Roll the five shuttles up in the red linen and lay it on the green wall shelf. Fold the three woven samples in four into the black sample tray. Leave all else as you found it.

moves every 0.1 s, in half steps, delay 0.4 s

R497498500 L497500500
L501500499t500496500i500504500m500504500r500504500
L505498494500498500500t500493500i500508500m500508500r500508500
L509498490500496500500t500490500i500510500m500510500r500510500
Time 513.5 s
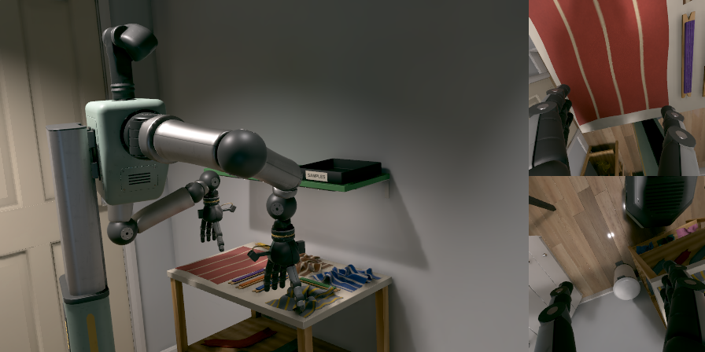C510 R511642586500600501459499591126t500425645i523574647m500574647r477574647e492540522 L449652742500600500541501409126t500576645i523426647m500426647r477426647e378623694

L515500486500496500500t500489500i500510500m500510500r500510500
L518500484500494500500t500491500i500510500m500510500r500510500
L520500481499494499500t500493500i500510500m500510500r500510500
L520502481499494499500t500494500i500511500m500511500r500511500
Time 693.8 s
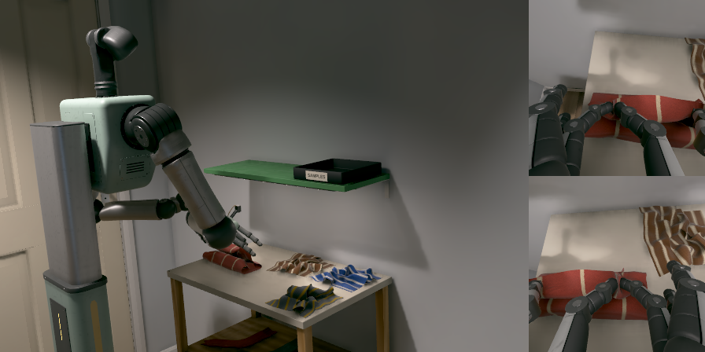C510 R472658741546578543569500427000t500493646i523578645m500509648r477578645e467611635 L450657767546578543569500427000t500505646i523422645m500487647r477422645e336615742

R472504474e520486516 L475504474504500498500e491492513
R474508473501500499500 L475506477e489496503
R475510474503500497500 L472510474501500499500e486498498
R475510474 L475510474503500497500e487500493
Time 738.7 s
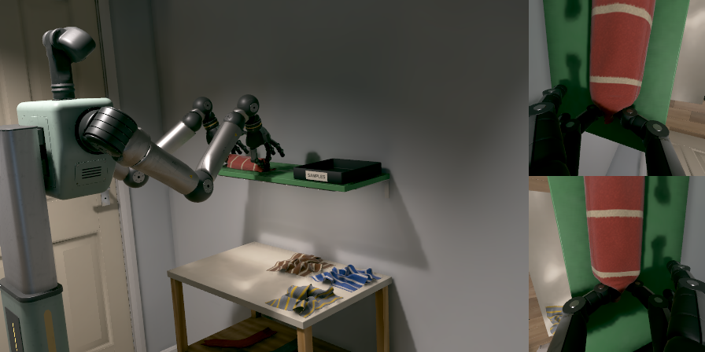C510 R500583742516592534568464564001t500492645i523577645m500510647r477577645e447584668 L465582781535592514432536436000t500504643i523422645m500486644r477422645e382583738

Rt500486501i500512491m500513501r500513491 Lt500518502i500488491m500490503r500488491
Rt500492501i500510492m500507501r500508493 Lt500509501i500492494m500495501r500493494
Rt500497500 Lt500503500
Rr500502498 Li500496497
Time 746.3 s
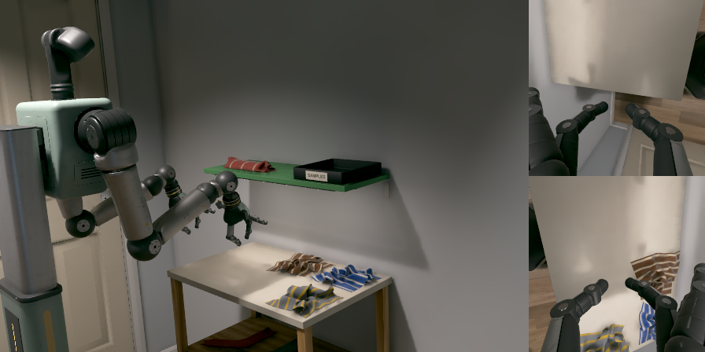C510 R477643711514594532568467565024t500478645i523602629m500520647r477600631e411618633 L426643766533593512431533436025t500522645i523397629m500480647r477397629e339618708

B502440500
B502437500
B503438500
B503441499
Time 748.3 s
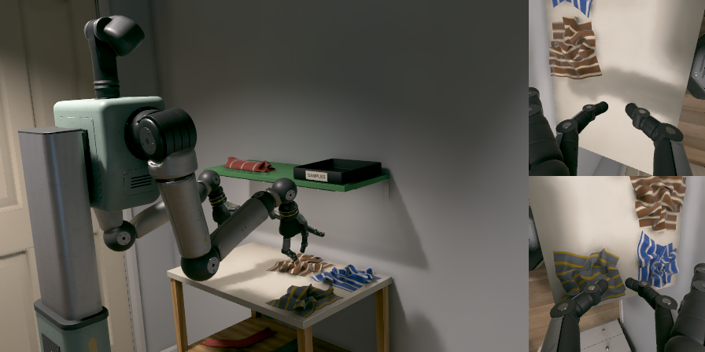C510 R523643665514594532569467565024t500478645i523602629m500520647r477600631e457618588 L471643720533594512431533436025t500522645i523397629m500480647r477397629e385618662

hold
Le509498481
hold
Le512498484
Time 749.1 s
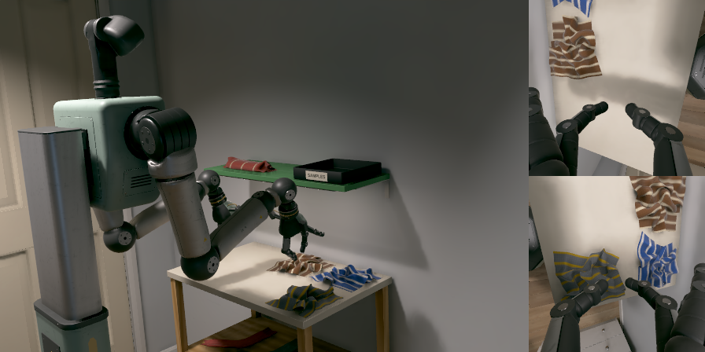C510 R523643666514594532569467565024t500478645i523602629m500520647r477600631e457618588 L471643720533594512431533436025t500522645i523397629m500480647r477397629e386618658

Re483500509
hold
Re485498513
hold
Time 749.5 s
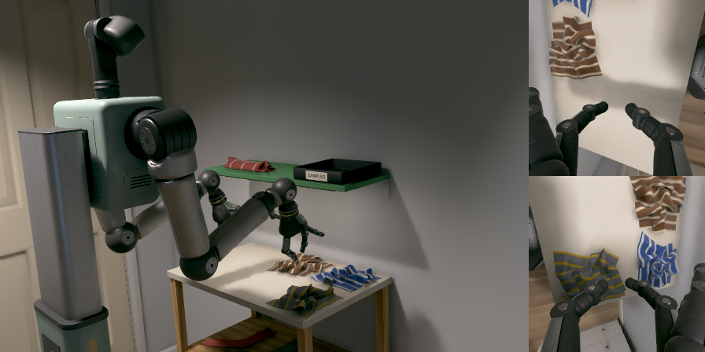C510 R523643666514594532568467565024t500478645i523602629m500520647r477600631e456618588 L471643720533594512431533436025t500522645i523397629m500480647r477397629e388618656

Re488496516
R499498507501504501500 L501500501499496499500
R499498518503512503500 L506500503499488499500
R500500530503518503500 L509500505497482497500
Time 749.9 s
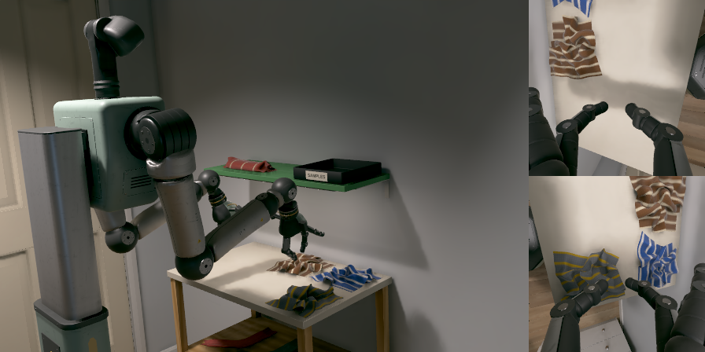C510 R523643666514594532569468565024t500478645i523602629m500520647r477600631e452618590 L471643720533594512431533436025t500522645i523397629m500480647r477397629e388618656

R500504538503522503500 L513504509496478496500
R503506544504526504500 L517506511496472496500
R503508547506530505500 L522508512496470496500
R505512548506532505500 L522514512494470495500
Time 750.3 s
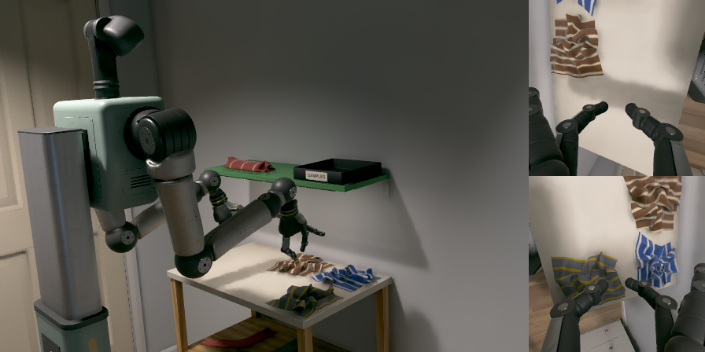C510 R523643669515593532574468559024t500478645i523602629m500520647r477600631e454617592 L473643721533593513437533430025t500522645i523397629m500480647r477397629e388618658

R505516548506532505500 L523516513494468495500
R506518546506532505500 L523518513496468496500
R507520545506532505500 L526520513496468496500
R507522542506532505500 L527522512494470495500
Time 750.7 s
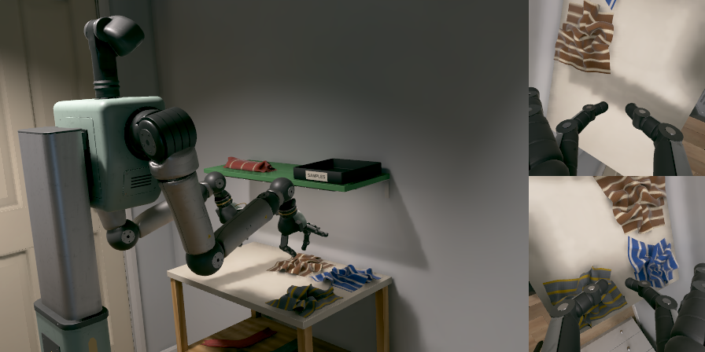C510 R524646680519593531586469540024t500478645i523602629m500520647r477600631e461616593 L477646724533593517455531416025t500522645i523397629m500480647r477397629e387617664

R507524542506530505500 L526524513494470495500
R509526541507530504500 L529526513494468495500
R513526539507532504500e514480535 L529528513496468496500
R513528539506532505500 L529528513496470496500
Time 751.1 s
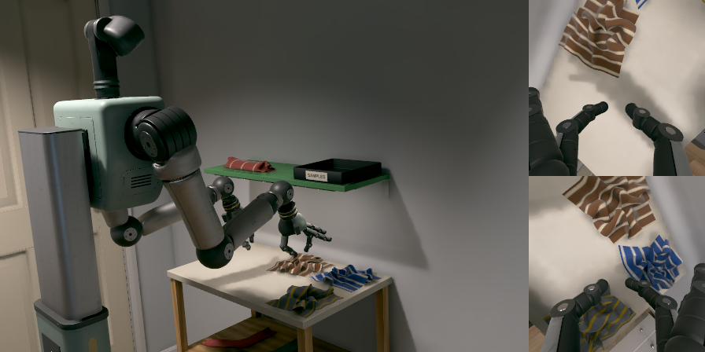C510 R526651690522593529595472516024t500478645i523602629m500520647r477600631e467613599 L483651727531593521477528407025t500522645i523397629m500480647r477397629e390616669

R514530538506530505500 L530530514494470495500
R513534536504526504500 L532534513496474496500e537484510
R514536535503518503500 L532536513497480497500e537482513
R514540529501510501500 L529538513499488499500
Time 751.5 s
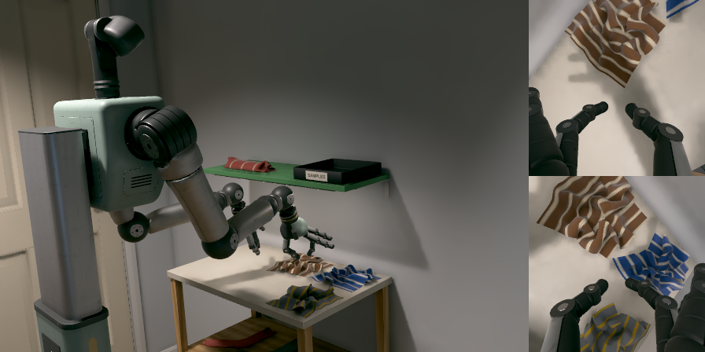C510 R529657700526593527597476492024t500478645i523602629m500520647r477600631e469608607 L490657731529593524501525403025t500522645i523397629m500480647r477397629e395614673

R514540524 L527538512
R509532517 L520530508
R507522510 L513520504
R503510503 L506510500
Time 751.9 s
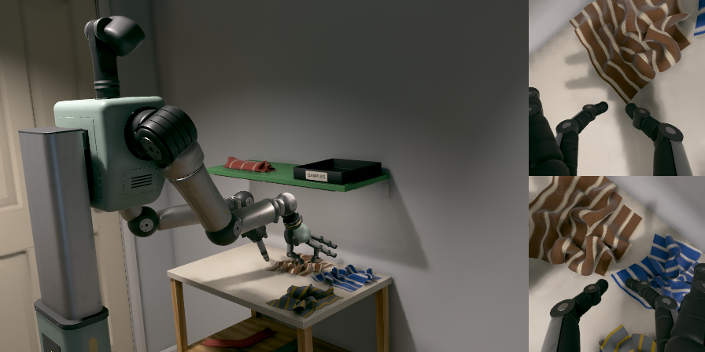C510 R533666707527593525595479477024t500478645i523602629m500520647r477600631e471602617 L497666734527593526517521404025t500522645i523397629m500480647r477397629e403610675

hold
hold
hold
R499498499
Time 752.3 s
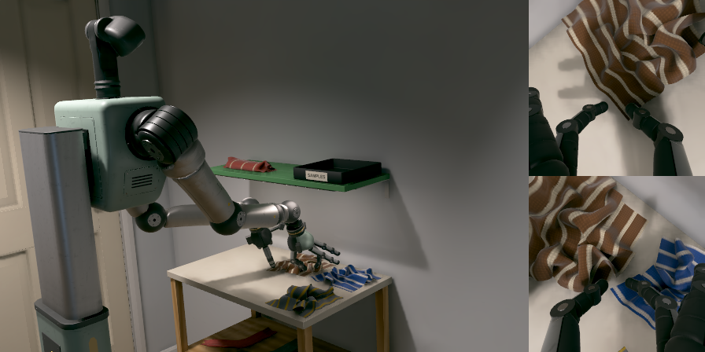C510 R534672710527593525595479477024t500478645i523602629m500520647r477600631e473598621 L501671736527593526517522404025t500522645i523397629m500480647r477397629e407608676

hold
hold
L500498500
hold
hold
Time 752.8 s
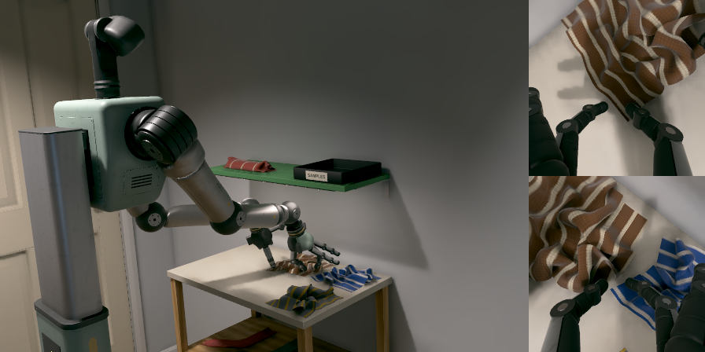C510 R534672710527593525595478477024t500478645i523602629m500520647r477600631e473598621 L501671736527593526517522404025t500522645i523397629m500480647r477397629e407608675

hold
R498502496 L499502499
R498504496 L499504499
R500506497 L499506499
R500506497 L499506499
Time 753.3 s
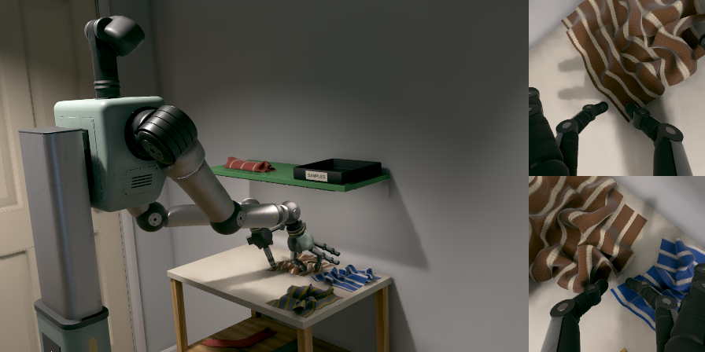C510 R534672710527593525595479477024t500478645i523602629m500520647r477600631e473598621 L501671736527593526517522404025t500522645i523397629m500480647r477397629e408607676

R500506497 L499506499
R500506497 L499504499
hold
hold
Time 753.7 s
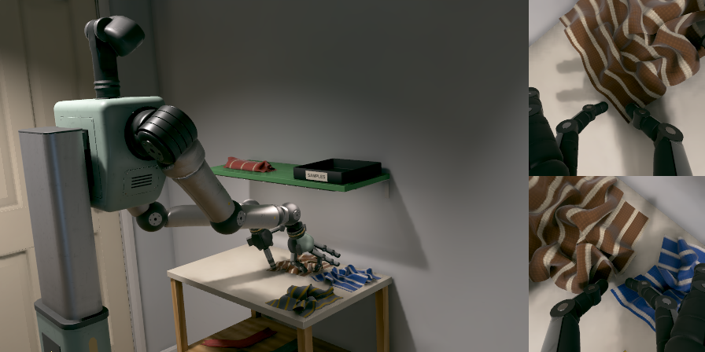C510 R535674710527593525595479477024t500478645i523602629m500520647r477600631e473597622 L501673736527593526517522404025t500522645i523397629m500480647r477397629e408607676

hold
L491502495
R497500494 L484502494t500501501
R491500489 L477500490t500502501
R484500485 L471500487
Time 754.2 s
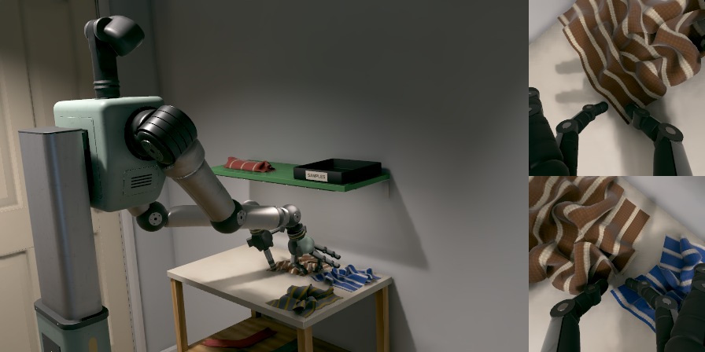C510 R535675710527593525595478477024t500478645i523602629m500520647r477600631e473597622 L501673736527593526517521404024t500521644i523397629m500480647r477397629e408607676

R478500480t500499501 L467502483
R474500476 L464502483t500503501
R471500470 L463502484499498501500
R468500467 L463502484
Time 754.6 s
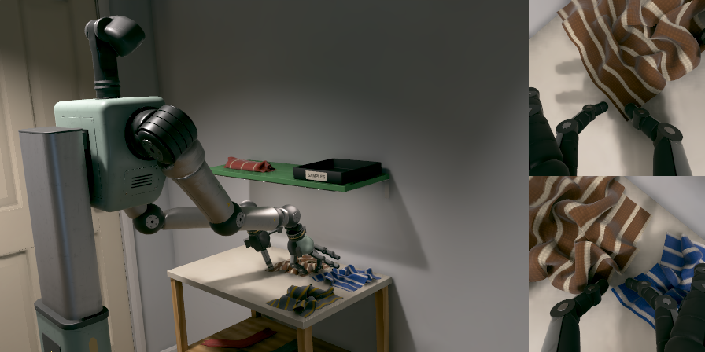C510 R533675709527593525595479477023t500479644i523602629m500520647r477600631e471599620 L497673734527593526517521404024t500521645i523397629m500480647r477397629e404610673

R468500467499500501500e487528461 L463502484
R468500467e494524456 L464502483
R468500467t500498501e490522461 L464502483
R468502467 L463502482499500501500
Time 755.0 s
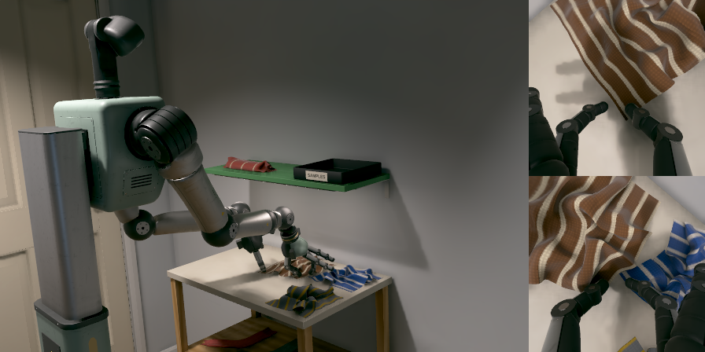C510 R527675703527593526595479477023t500479645i523602629m500520647r477600631e466606613 L490673731527593525518521404024t500521645i523397629m500480647r477397629e397614670

R468502467 L461502483t500503501
R466502466499500501500 L463502484
R466502466 L464504483
R469502466 L464504480
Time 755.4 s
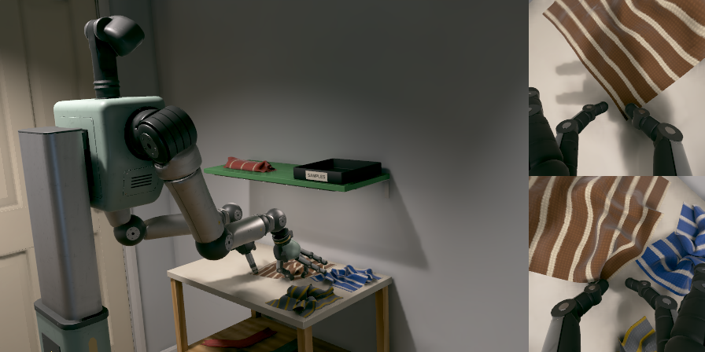C510 R520675696527593525595479477023t500479645i523602629m500520647r477600631e463612603 L483673727527593525518521404024t500521645i523397629m500480647r477397629e390617667

R469502466t500497500 L464504480
R468502464499500501500 L462504479499502504500t500503500
R468502464 L462504479
R469502466 L464504480499500501500
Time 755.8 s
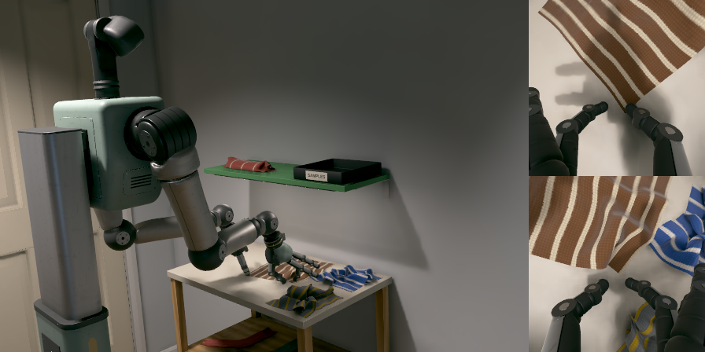C510 R513674689526593525595479477023t500479645i523602629m500520647r477600631e460615595 L475673724527593525518520404025t500522645i523397629m500480647r477397629e383619664

R469502466497500500500 L464502477
R469502466 L464502477
R470502464 L465502481t500502501
R470502464 L464502483500500503500
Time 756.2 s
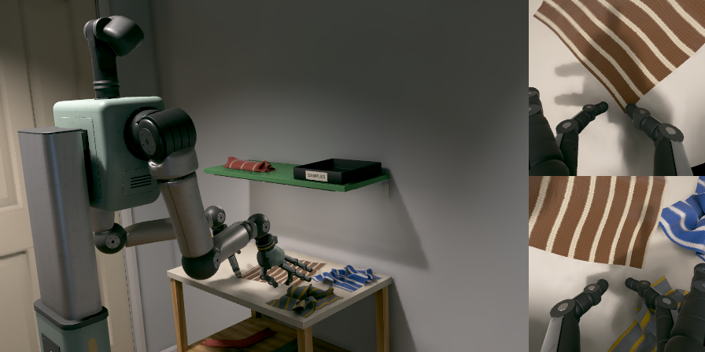C510 R507674682526593525595480477024t500478645i523602629m500520647r477600631e457618587 L468673720526593524517520404025t500522644i523397629m500480647r477397629e376620661

R473502464499500501500 L464504486
R475502466t500497501 L466504487
R480502465 L467504491
R486502468 L470504497
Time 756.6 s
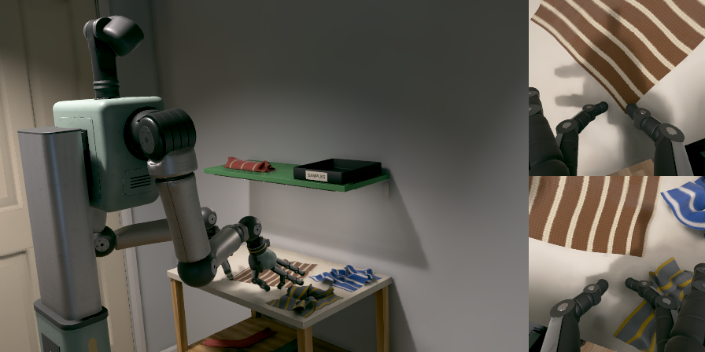C510 R500674675526594524595480477024t500478644i523602629m500520647r477600631e456619579 L461673716526594524517520403025t500522645i523397629m500480647r477397629e369620658

R492502476 L477504501
R497502483t500498501 L483504501t500502501
R498502490 L489504500
hold
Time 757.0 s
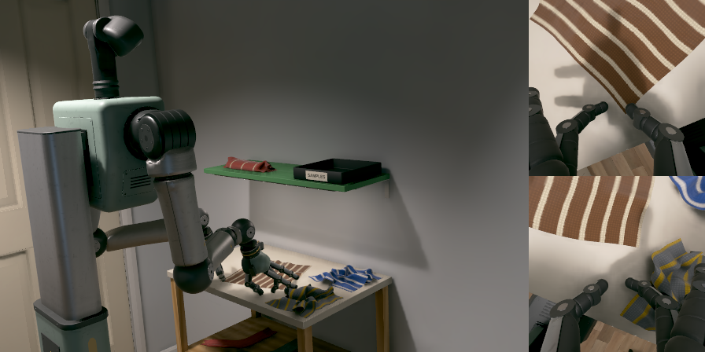C510 R495674668525594524595481477024t500478645i523602629m500520647r477600631e454620571 L455673714526594524517520403025t500522645i523397629m500480647r477397629e363620655

hold
hold
R503494503t500498501
R505486507
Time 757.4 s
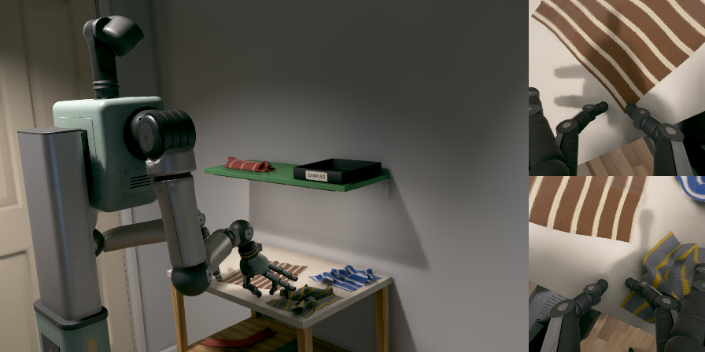C510 R495674666525594524595481477024t500478645i523602629m500520647r477600631e454620569 L453673714526594524517520403025t500522645i523397629m500480647r477397629e362620653

R508480512t500500501
R511478518t500501500
R514484524t500502499
R515492528
R520494532 Lt500501502
R523496535
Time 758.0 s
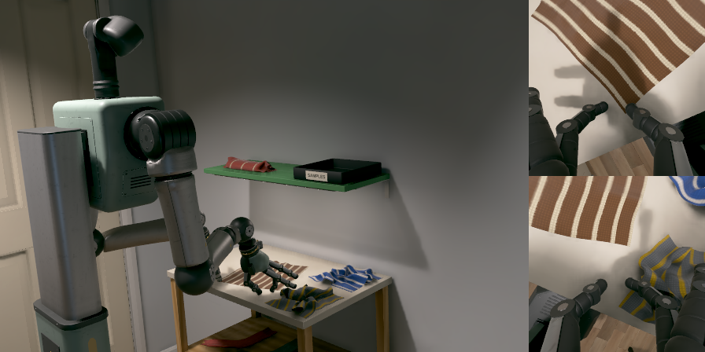C510 R496671668525594524595480477025t500477646i523602629m500520647r477600631e457620572 L453673714525594523517520403025t500522645i523397629m500480647r477397629e362620653

R524496536
R524496536
R524496536 Lt500502500
R523498535
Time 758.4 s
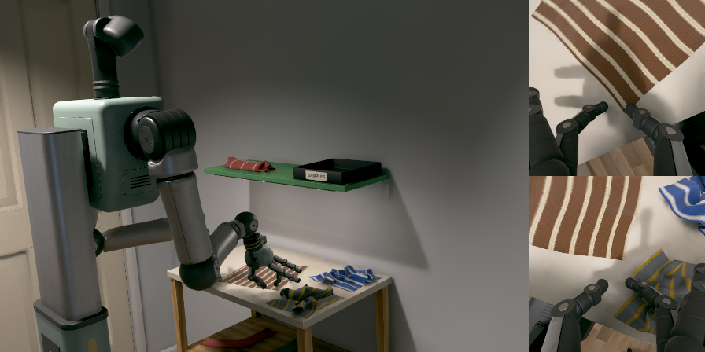C510 R500670674525594523595481477024t500478645i523602629m500520647r477600631e458619580 L453673714525594523517519403025t500522645i523397629m500480647r477397629e362620653

R522502532
R521508530
R512514519
R506518508
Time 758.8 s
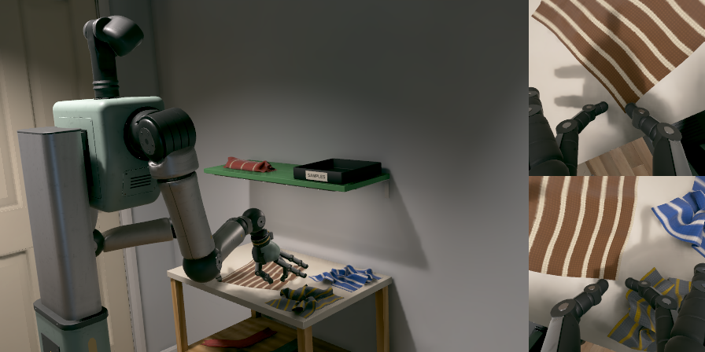C510 R506670682525594523595481477024t500479645i523602629m500520647r477600631e459617589 L453673714525594523517519403024t500521646i523397629m500480647r477397629e362620653

R501518501
R499514499
R498508493
R495502487
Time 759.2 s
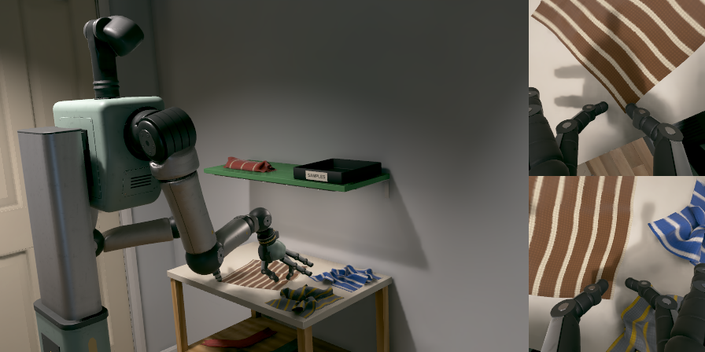C510 R510672688525594523595481477024t500479645i523602629m500520647r477600631e459616595 L453673714525594523517519403025t500522645i523397629m500480647r477397629e362620653

R492502479
R489500471t500499501
R486500468t500498501e500508467
R485502469
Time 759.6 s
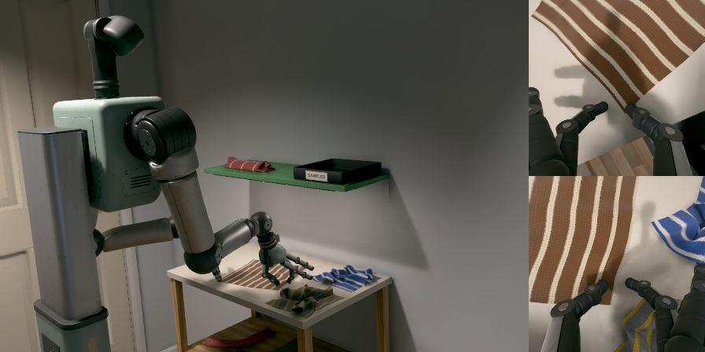C510 R509675688525594524595481477023t500479645i523602629m500520647r477600631e458616594 L453673714526594523517519403025t500522645i523397629m500480647r477397629e362620653

R485502472
R482502472t500498501
R482502472t500497501 Lt500502500
R482502472
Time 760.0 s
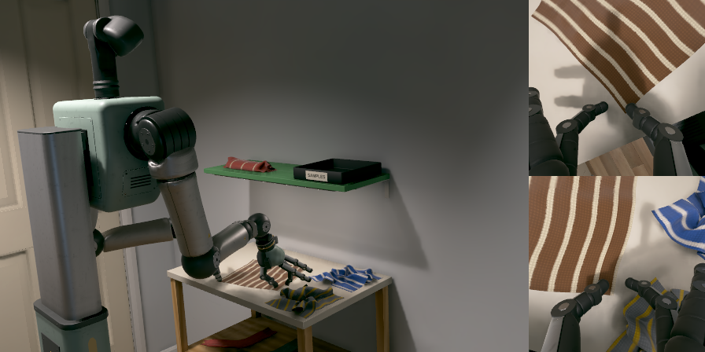C510 R507674682525594524595480477023t500479645i523602629m500520647r477600631e457618587 L453673714525594523517519403025t500522645i523397629m500480647r477397629e362620653

R482502475
R485502478
R488502483
R491502489t500496501
